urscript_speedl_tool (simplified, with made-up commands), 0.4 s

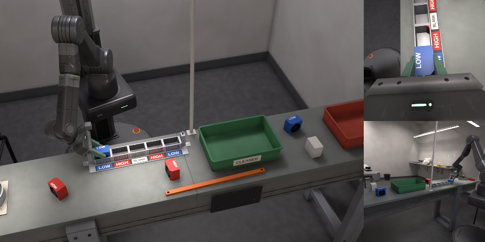R -340 1300 1169, 64 76 16, 24 0 -97, 39. Base. Camera 2097, 0 69 72, 100 1 0

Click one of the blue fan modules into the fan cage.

speedl(in_tool([-0.001, -0.001, 0.003, 0.00, 0.01, 0.00]), a=5)
rq_move(134)
set_base([0.000, 0.000, 0.000])
